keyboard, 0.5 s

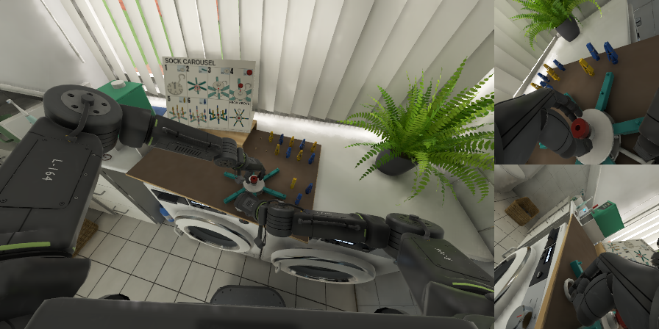R -17 556 269, -8 93 35, -83 -26 50, 0, tips 18 37 68, 14 41 105, 5 37 62, -9 34 56, -19 33 50. L 27 518 369, -1 100 -1, -88 -1 -47, 34, tips 12 -16 104, 20 -63 106, 6 -62 105, -8 -34 55, -18 -32 50. Base. Head 2 49. Camera 580, 0 76 65, 100 0 0

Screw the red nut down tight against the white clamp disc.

R> a1 L> a2 r1 w1 q43
